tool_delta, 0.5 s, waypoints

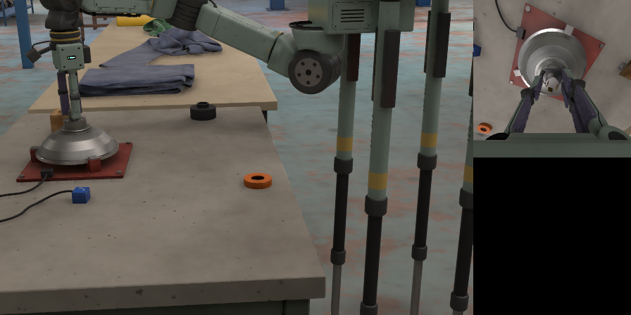R -368 356 1345, 0 100 0, -44 0 90, 35. Base. Camera 484, -1 33 94, 100 2 0

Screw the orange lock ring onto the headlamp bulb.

R490490464500501492541 B500500500
